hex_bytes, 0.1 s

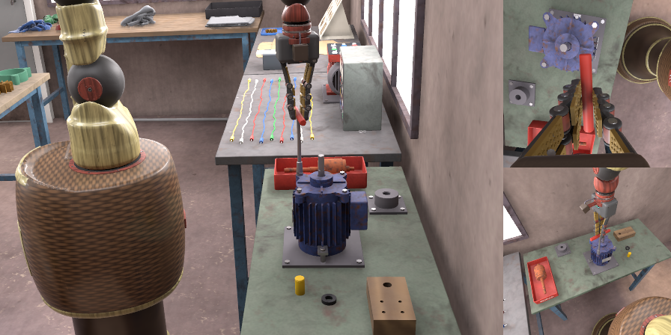R 85 459 1418, -1 100 0, -99 -1 -12, 13. Base. Camera 796, -2 39 92, 100 5 0

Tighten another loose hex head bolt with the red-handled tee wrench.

7FF7FC7C27FD80381AFFF800800800
